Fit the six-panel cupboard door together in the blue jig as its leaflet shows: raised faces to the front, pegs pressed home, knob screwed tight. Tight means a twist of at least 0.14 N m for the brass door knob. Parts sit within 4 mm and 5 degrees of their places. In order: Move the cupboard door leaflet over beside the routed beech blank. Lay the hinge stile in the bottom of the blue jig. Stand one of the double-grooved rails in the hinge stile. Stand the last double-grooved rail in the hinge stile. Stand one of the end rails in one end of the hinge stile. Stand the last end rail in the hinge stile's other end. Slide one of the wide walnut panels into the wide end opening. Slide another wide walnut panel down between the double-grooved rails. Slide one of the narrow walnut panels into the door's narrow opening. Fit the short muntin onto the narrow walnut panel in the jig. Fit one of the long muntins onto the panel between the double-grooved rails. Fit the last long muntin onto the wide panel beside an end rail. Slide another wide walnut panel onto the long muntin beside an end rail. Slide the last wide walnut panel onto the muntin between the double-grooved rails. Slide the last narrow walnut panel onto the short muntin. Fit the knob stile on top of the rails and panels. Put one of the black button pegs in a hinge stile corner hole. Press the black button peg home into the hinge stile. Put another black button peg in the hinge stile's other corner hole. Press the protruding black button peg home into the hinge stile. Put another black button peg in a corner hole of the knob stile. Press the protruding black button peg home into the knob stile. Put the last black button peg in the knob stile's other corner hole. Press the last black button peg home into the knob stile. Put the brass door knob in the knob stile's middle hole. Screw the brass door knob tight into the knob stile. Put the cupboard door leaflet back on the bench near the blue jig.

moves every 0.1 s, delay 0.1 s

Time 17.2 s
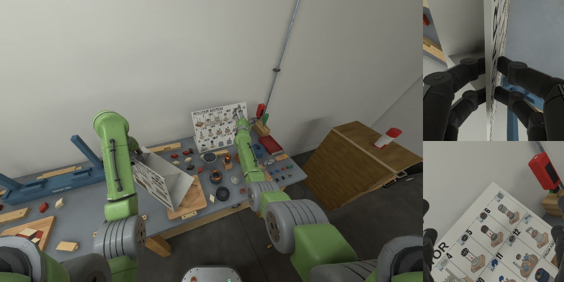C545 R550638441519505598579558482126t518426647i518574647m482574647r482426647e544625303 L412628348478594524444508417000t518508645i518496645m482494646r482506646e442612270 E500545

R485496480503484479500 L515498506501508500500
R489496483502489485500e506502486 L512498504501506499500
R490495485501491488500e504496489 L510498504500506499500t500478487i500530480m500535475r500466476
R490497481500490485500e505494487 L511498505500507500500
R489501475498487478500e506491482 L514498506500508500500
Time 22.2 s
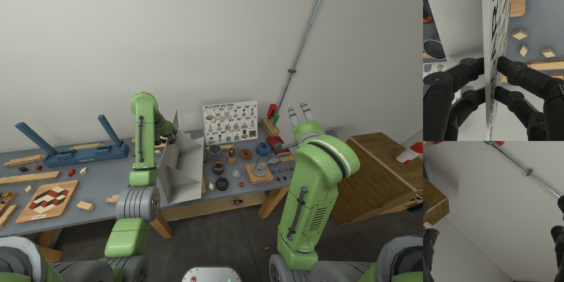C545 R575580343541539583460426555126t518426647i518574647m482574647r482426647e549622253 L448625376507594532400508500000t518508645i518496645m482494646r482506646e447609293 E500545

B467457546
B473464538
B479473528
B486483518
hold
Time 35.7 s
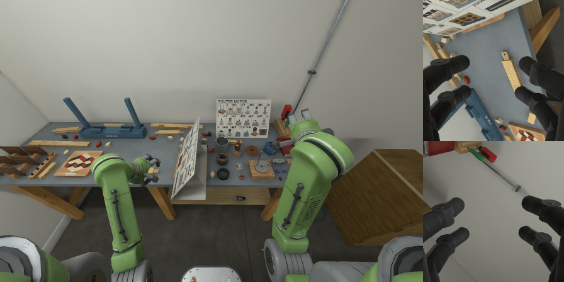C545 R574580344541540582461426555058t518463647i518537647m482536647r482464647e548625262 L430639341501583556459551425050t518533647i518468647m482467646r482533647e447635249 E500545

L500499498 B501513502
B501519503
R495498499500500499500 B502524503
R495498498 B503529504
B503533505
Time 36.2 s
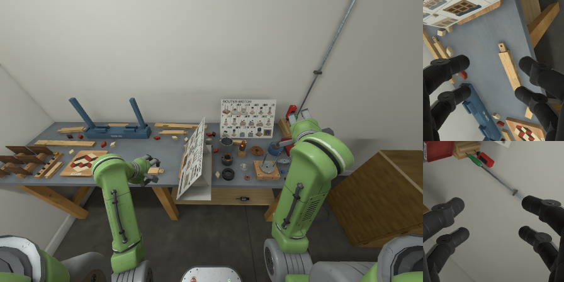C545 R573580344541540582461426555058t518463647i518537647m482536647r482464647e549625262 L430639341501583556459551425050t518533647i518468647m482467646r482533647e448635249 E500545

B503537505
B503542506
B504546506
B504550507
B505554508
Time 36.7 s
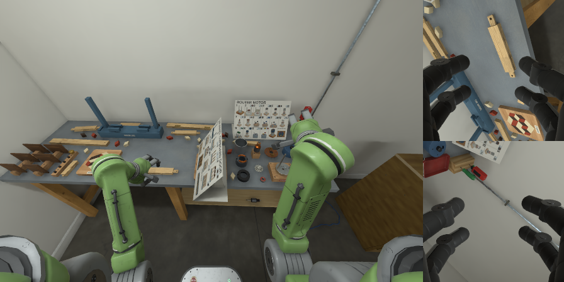C545 R574580344541540582461426555058t518463647i518537647m482536647r482464647e550626261 L430638341501583556458551425050t518533647i518468647m482467646r482533647e449635248 E500545

B505558508
B505560508
B505562509
R499499498 B505564509
B505566509
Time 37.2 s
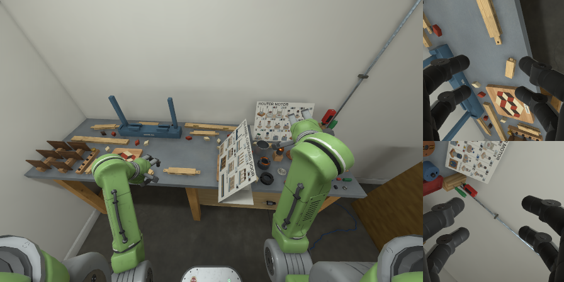C545 R574580344541540582460426555058t518463647i518537647m482536647r482464647e552626261 L431639341501583556459551425050t518533647i518468647m482467646r482533647e451635248 E500545

B505567509
B506568510
B506569510
B505569510
B505568509
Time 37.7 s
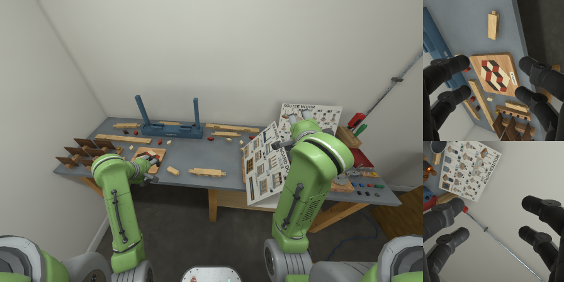C545 R574580344541540582460426555058t518463647i518537647m482536647r482464647e552626261 L431639341501583556459551425050t518533647i518468647m482467646r482533647e451635248 E500545

L500499498 B506567509
B506566509
B505565510
B505563509
B505560508
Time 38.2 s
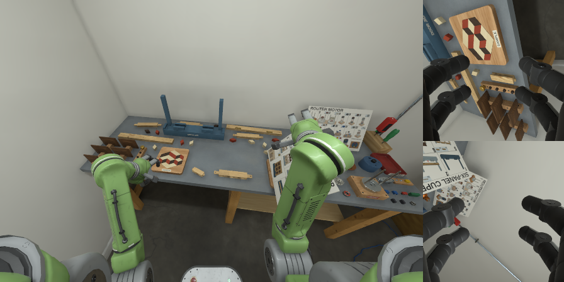C545 R574580344541540582460426555058t518463647i518537647m482536647r482464647e552626261 L431639341501583556459551425050t518533647i518468647m482467646r482533647e451635248 E500545

B505557508
B504554508
B504550507
B504546506
B504542506
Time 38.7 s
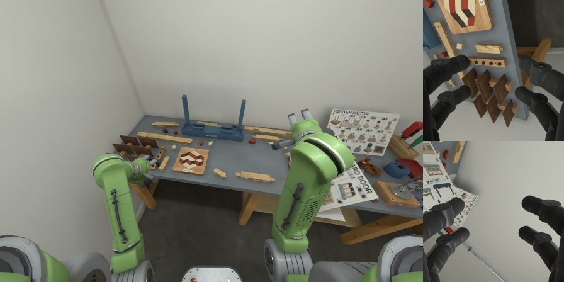C545 R574580344541539582460427555058t518463647i518537647m482536647r482464647e551626261 L431639341502583556459551425050t518533647i518468647m482467646r482533647e450635248 E500545

B503538506
B503534505
B502529504
B502523503
B501518502
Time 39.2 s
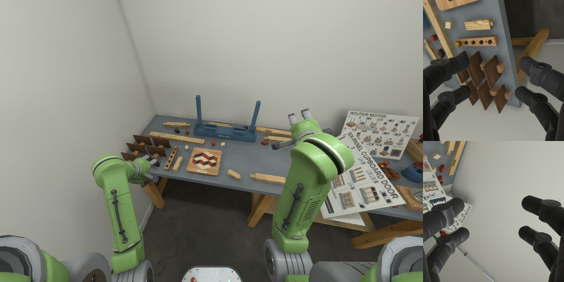C545 R574580344541540582460427555058t518463647i518537647m482536647r482464647e550626261 L431639341502583556459551425050t518533647i518468647m482467646r482533647e449635248 E500545

B501513502
B501508501
hold
B505499500
B512497500
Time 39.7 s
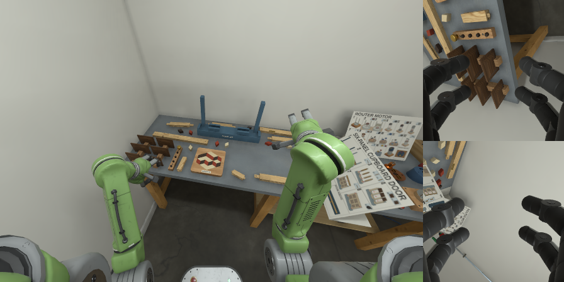C545 R574580344541540582460427555058t518463647i518537647m482536647r482464647e549626262 L431639341501583556459551425050t518533647i518468647m482467646r482533647e448635249 E500545

B519496500
B526496500
B533494500
B540493500
B545492500
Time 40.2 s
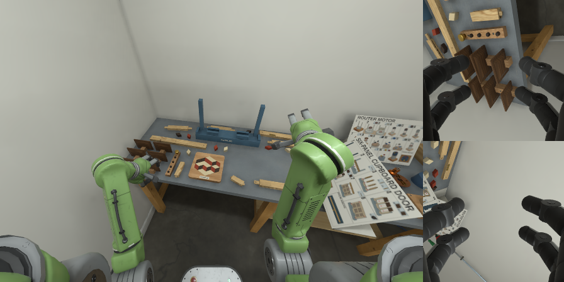C545 R574580344541539582460426555058t518463647i518537647m482536647r482464647e548626261 L431639341501583556459551425050t518533647i518468647m482467646r482533647e447635248 E500545

B550491500
B554490500
B556490500
B558489500
B560489500
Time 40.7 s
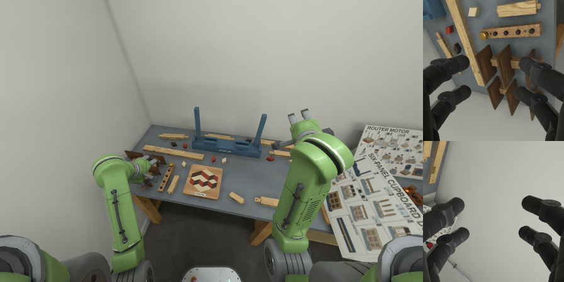C545 R574580344541540582460426555058t518463647i518537647m482536647r482464647e547626259 L430639341501583556459551425050t518533647i518468647m482467646r482533647e446635246 E500545

B561489500
B560489500
B559489500
B557490500
B553490500
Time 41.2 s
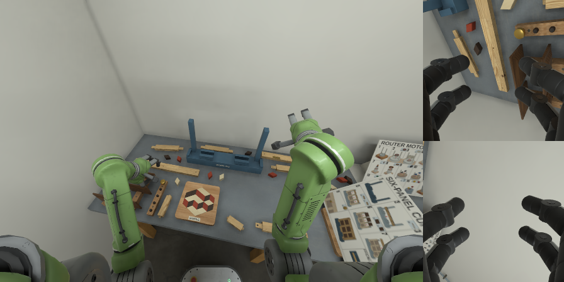C545 R574580344541540582460427555058t518463647i518537647m482536647r482464647e547625258 L431639341501583556459551425050t518533647i518468647m482467646r482533647e446635245 E500545

B549491501
B544492501
B538493500
B532494500
B526495500
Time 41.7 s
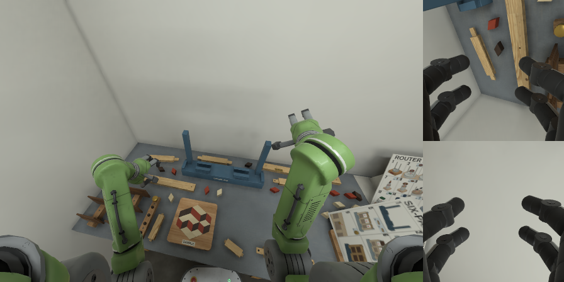C546 R574580343541540582461427555058t518463647i518537647m482536647r482464647e548625259 L430639340501583556459551425050t518533647i518468647m482467646r482533647e447635245 E500545

B518497500
B510498500
hold
hold
hold
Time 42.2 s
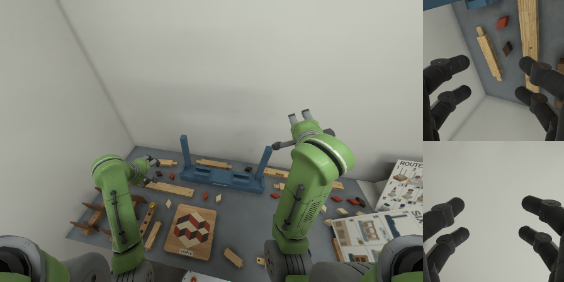C545 R574580343541540582461426555058t518463647i518537647m482536647r482464647e548625260 L430639340501583556459551425050t518533647i518468647m482467646r482533647e447635247 E500545

hold
hold
hold
R500502500 L500502500
R500508498e500508500 L500508498e500508500
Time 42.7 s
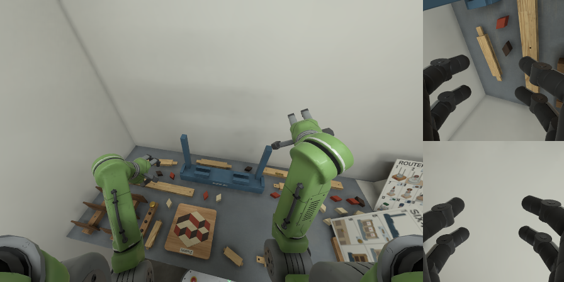C545 R574580344541540582460427555058t518463647i518537647m482536647r482464647e548626262 L431639341501583556459551425050t518533647i518468647m482467646r482533647e447635248 E500545

R500515497e500516500 L500515497e500517500
R500521497e500522499 L500522498e500522499
R500525499e500524497 L500525499e501523498
R500525500e500524498 L500525499e500523499
R501523499e500523500 L500522500e500523500
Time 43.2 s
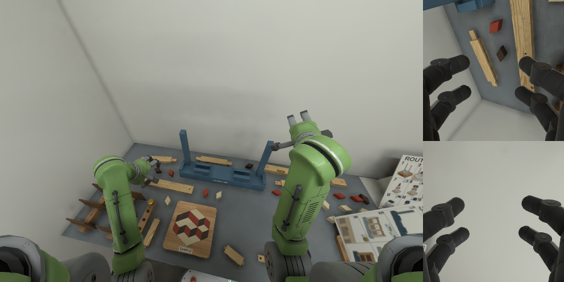C545 R574581344541540582460426555058t518463647i518537647m482536647r482464647e548625261 L430640341501583556459551425050t518533647i518468647m482467646r482533647e447634248 E500545

R501522499e500523501 L500521500e500523501
R500523498e500524500 L501523499e500524500
R500523498e500523500 L501523498e500524499
R500522498e500523500 L500522498e500523500
R500519499e500521502 L500519499e500521501
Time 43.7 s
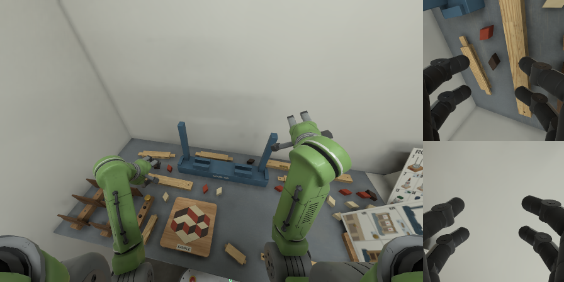C545 R574582344541540582460426555058t518463647i518537647m482536647r482464647e548625260 L431640341501583556459551425050t518533647i518468647m482467646r482533647e447634248 E500545

R500514499e500517505 L500514499e499518503
R500508499e500510504 L500507499e499511503
hold
hold
R500499498
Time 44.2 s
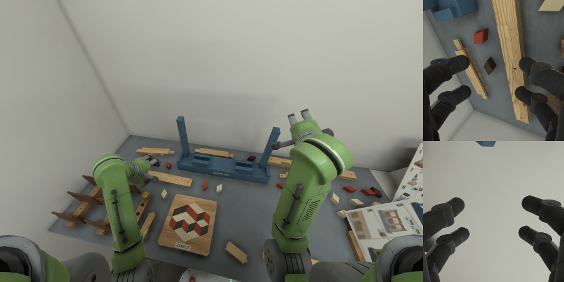C545 R574580344541540582460426555058t518463647i518537647m482536647r482464647e548626262 L431639341501583556459551425050t518533647i518468647m482467646r482533647e447635248 E500545

hold
hold
R507507501499501501500
R516517504497502503500
R526526507494502506500
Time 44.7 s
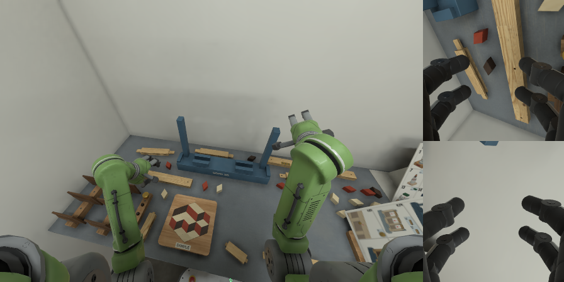C545 R576582345541541581462427556058t518463647i518537647m482536647r482464647e549626262 L431639341501583556459551425050t518533647i518468647m482467646r482533647e447635249 E500545

R532532509492503508500
R535536509491504509500
R536537510490505509500
R536536510490505509500 L500500499
R535535511491504510500
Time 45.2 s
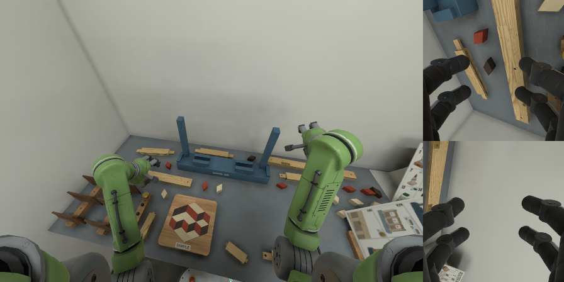C545 R593601350539560570477432570058t518463647i518537647m482536647r482464647e554626262 L430639341501583556459551425050t518533647i518468647m482467646r482533647e447635249 E500545

R536536510491504510500
R536536510490505509500
R536536510490505509500
R537536511491504509500
R537535511491504508500
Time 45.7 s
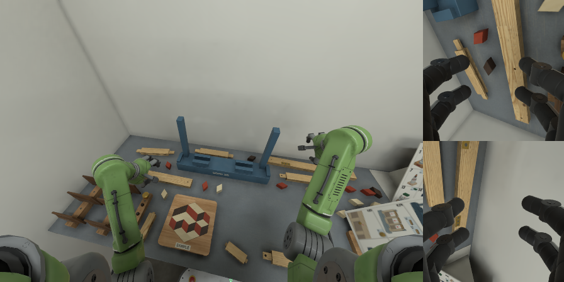C545 R612621356531577555494444582058t518463647i518537647m482536647r482464647e562622269 L430639341501583556459551425050t518533647i518468647m482467646r482533647e447635248 E500545

R536536511491504508500
R536535511492504508500e525493521
R536535511492504508500e526492522
R536535512491504508500e528488524
R536535512491504508500
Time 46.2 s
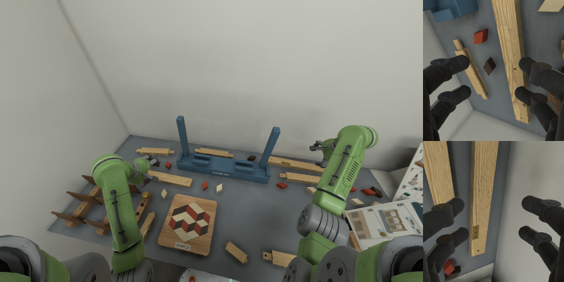C545 R631641362521590539509459591058t518463647i518537647m482536647r482464647e575617279 L430638341501583556459551425050t518533647i518468647m482467646r482533647e447635248 E500545

R535536512491505509500
R534536512490505509500
R528529509490504508500
R519521506492504507500
R508510503495503504500
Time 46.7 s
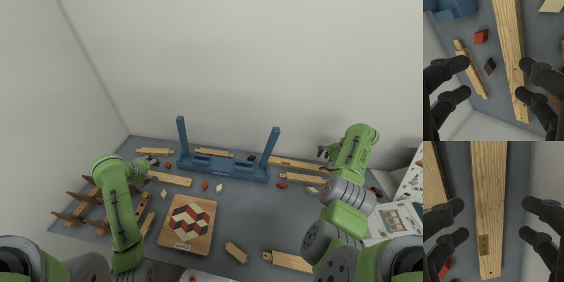C545 R648660367506598520522479595058t518463647i518537647m482536647r482464647e592603294 L430638340501583556459551425050t518533647i518468647m482467646r482533647e446635248 E500545

R501502500
hold
hold
R499498500
hold
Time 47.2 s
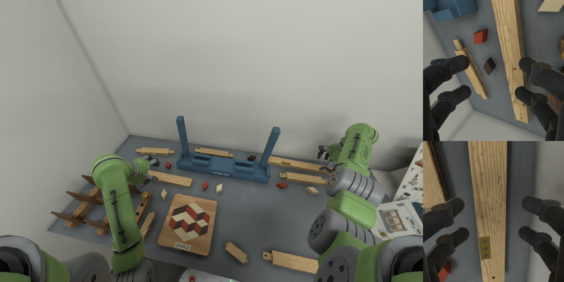C545 R649662368504598517524483595058t518463647i518537647m482536647r482464647e596597298 L430638340501583556459551425050t518533647i518468647m482467646r482533647e447635248 E500545

R500502500
R499511501
R498519502
R497522501
R498520500
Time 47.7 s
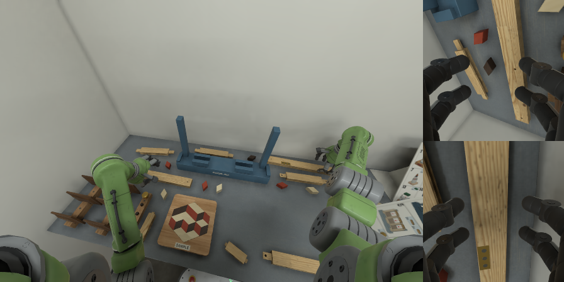C545 R649668369504599517524483596058t518463647i518537647m482536647r482464647e597598299 L430638340501583556459551425050t518533647i518468647m482467646r482533647e446635248 E500545

R499517499
R499512499
hold
hold
Rr500499500
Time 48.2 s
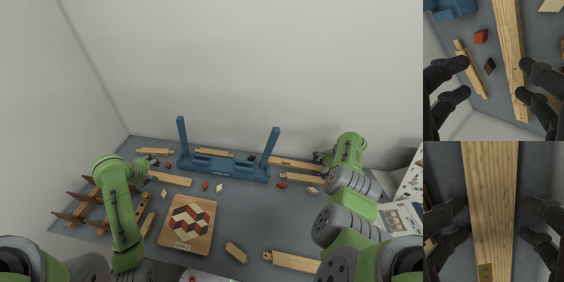C545 R649674369504598517524483595058t518463647i518537647m482536647r482464647e597599300 L430638340501583556459551425050t518533647i518468647m482467646r482533647e447635248 E500545

hold
Rt500504500i500496500m500496500r500504500
Rt500505500i500495500m500495500r500505500
R499500499i500495500m500495500
Rt500505500i500495500m500494500r500505500
Rt500505500i500495500m500494500r500505500
Rt500505500i500494500m500494500r500505500
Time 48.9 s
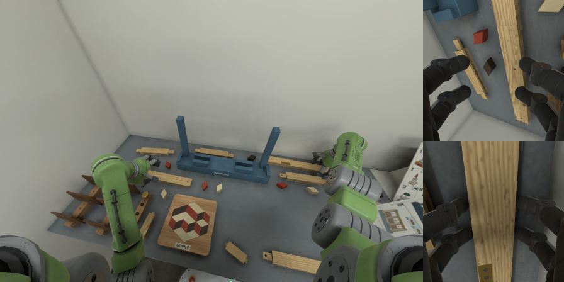C545 R649675369504599517524483596047t518469647i518531647m482530647r482469647e597599300 L430638341501583556459551425050t518533647i518468647m482467646r482533647e447635248 E500545

Rt500500499i500494500m500499500r500500499
Rt500503499i500496499m500496499r500504499
Rt500514496i500482494m500480493r500520494
Rt500525492i500468487m500467486r500534487
Rt500529489i500462482m500461481r500540482
Ri500463483m500462483
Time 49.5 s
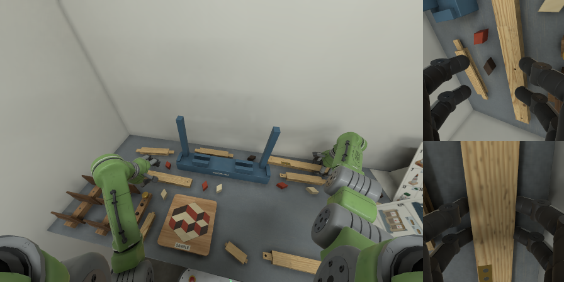C545 R649675369504599517524483596039t518471646i518527646m482527646r482471646e597599300 L430638340501583556459551425050t518533647i518468647m482467646r482533647e446635248 E500545

Rr500539483
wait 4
R498498500
hold
hold
hold
R498488499 Lt500499500i500501500m500501500r500499500
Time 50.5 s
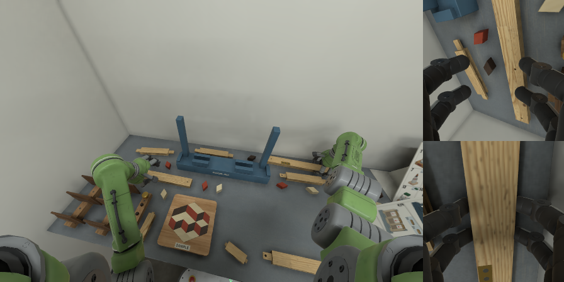C545 R649675369504599517524483596039t518472646i518527646m482527646r482472646e597599300 L430638340501583556459551425050t518533647i518468647m482467646r482533647e446635248 E500545

R498479499501500500500 Lt500495499i500506499m500506499r500493499
R497471498504500498500 Lt500498500i500501500m500502500r500498500
R494465496506500496500 Lt500496499i500505499m500505499r500495499
R488458494510501493500e478526477 Lt500501500i500498500m500499500r500502500
R482452493513501490500e472531475
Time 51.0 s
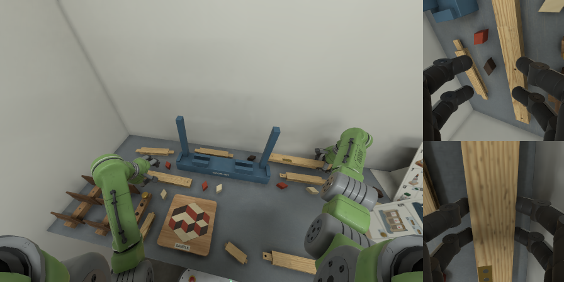C545 R648664368508597521523478595039t518472646i518527646m482527646r482472646e593603295 L430638340501583556459551425044t518530646i518471646m482470646r482529646e446635248 E500545

R477450491513501490500e471526475 Lm500498501
R476448492513501491500e475517480 Li500499501
R476449493512501492500e478509482 Le500501501
R475450493511501493500
R475450493511501493500
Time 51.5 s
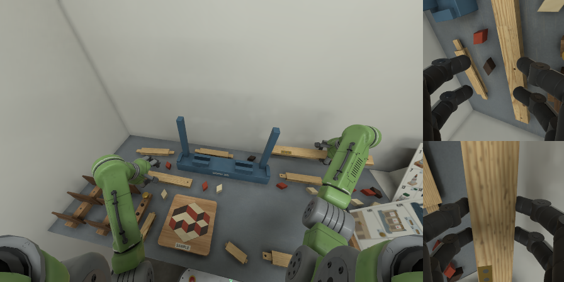C545 R638639366525587543519452586039t518472646i518526646m482527646r482472646e579616283 L430639341501583556459551425046t518531646i518469647m482469647r482531646e447636248 E500545

R475450493511501493500
R474450493511501493500
R473450493511501493500
R471451494512501493500
R471452494512500493500
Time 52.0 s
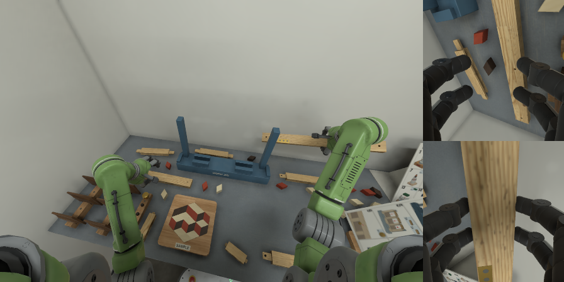C545 R625614363537572558513434574039t518472646i518526646m482527646r482472646e570617276 L430639341501583556459551425046t518531646i518469647m482469647r482531646e447636248 E500545

R470452494513500493500
R469453494513501493500
R467454493513501493500
R466457493514500493500e486505499
R464459494516500493500e484509499 Le500498499
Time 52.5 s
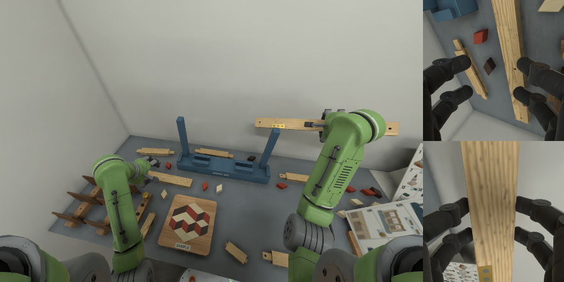C545 R609589360547552572503418557039t518472646i518526646m482527646r482472646e562618273 L430639341501583556459551425046t518531646i518469647m482469647r482531646e447636248 E500545

R461463494517500492500e482512498 Le501496498
R457468494518500492500
R453476493520499492500
R450489493522498492500
R450504494522498493500
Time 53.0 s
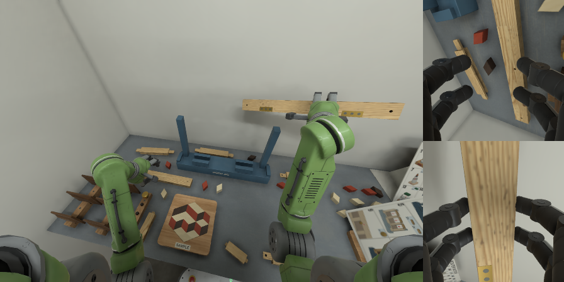C545 R588568357552519583490405528039t518472646i518526646m482527646r482472646e551625270 L430638341501583556459551425046t518531646i518469647m482469647r482531646e447634248 E500545

R454518494521498494500
R458529495519497495500
R463539495517496496500
R467544496515496498500
R470547496513496499500
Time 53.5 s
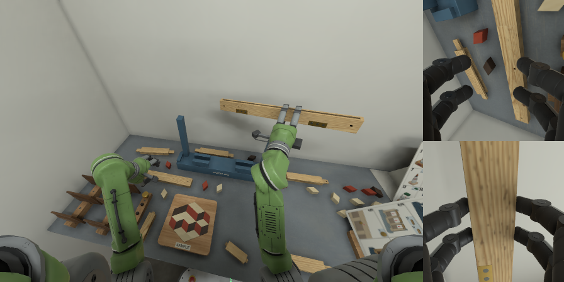C545 R565578355548483586480402492039t518472646i518526646m482527646r482472646e547642247 L431638341501583556459551425046t518531646i518469647m482469647r482531646e447634248 E500545

R472548496511496499500
R473550496510495499500
R475550496510495500500
R477550496509496501500
R479548496507497501500
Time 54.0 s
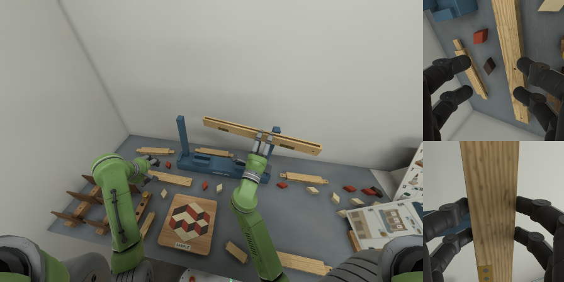C545 R549602352541465584480406471039t518472646i518526646m482527646r482472646e552649232 L431638341501583556459551425046t518531646i518469647m482469647r482531646e447634248 E500545

R482543496506497501500
R486535496505498501500
R493520498
R498507499
hold
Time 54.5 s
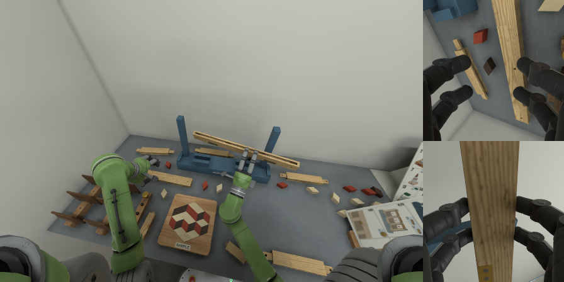C545 R540622350538457582482410461039t518472646i518526646m482527646r482472646e554650231 L431638341501583556459551425046t518531646i518469647m482469647r482531646e447634248 E500545

hold
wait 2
R502499499
R502500499
R502500499501500501500
hold
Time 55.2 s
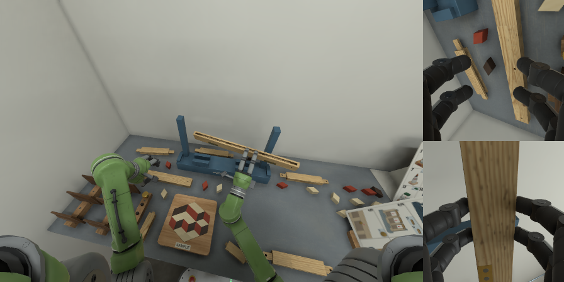C545 R540622351538458582482409462039t518472646i518526646m482527646r482472646e554650231 L431638341501583556459551425046t518531646i518469647m482469647r482531646e447634248 E500545

hold
hold
L512492501
L526484504500500499500
L536478506500501499500
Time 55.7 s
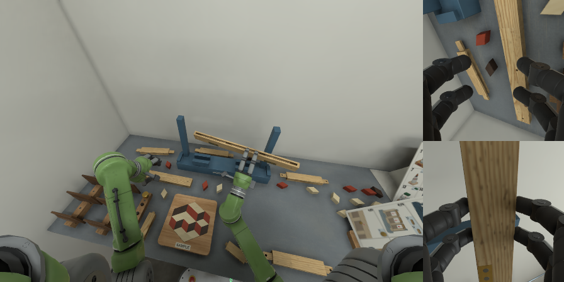C545 R541622351538457582482410461039t518472646i518526646m482527646r482472646e554650231 L434636342501583556459551425046t518531646i518469647m482469647r482531646e447634249 E500545

L542476507500501498500
L545475508500501497500e505486517
L546475508499502497500e507487522
Rt500528489i500464484m500463484e500498500 L546475508499502497500e509484521
L546477509499502497500
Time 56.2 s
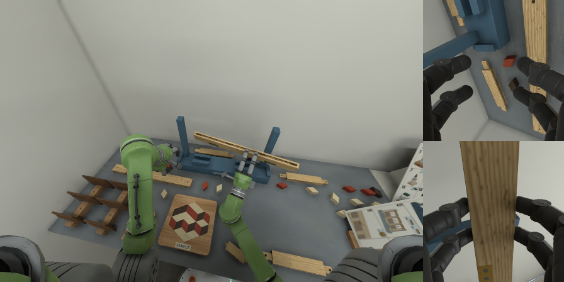C545 R541624351538457582483409461039t518472646i518526646m482527646r482472646e553650231 L457625346505584555459552425046t518531646i518469647m482469647r482531646e450628257 E500545

L547477508499502497500
L547478508499502497500
L548480507498502497500
L548482507498502496500
L549484507497502496500
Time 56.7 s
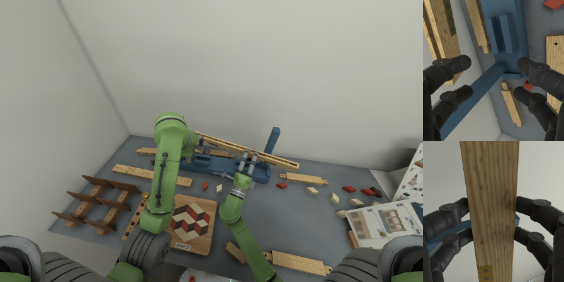C545 R541623351538457582483409461039t518472646i518526646m482527646r482472646e553650231 L482614351510585551459551424046t518531646i518469647m482469647r482531646e457617267 E500545

L549486507496502497500e522480522
L550488506494502497500
L551489505492501498500
L551490504489500499500
L548490504488500501500
